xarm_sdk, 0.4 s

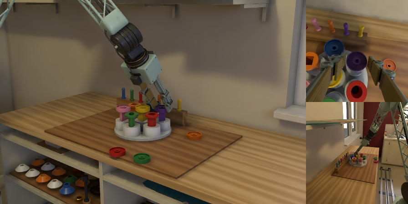R 566 -606 1009, 57 0 -82, 1 -100 1, 65. Base. Camera -573 -1493 1423, 75 61 -27, 63 -78 0
arm.set_servo_cartesian([565.8, -606.0, 1009.0, 179.6, -34.9, 0.6])
arm.set_gripper_position(315)
base.move(0.0, 0.0, 0.0)

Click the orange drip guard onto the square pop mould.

arm.set_servo_cartesian([567.9, -613.1, 1035.8, 179.7, -34.9, 0.5])
arm.set_gripper_position(348)
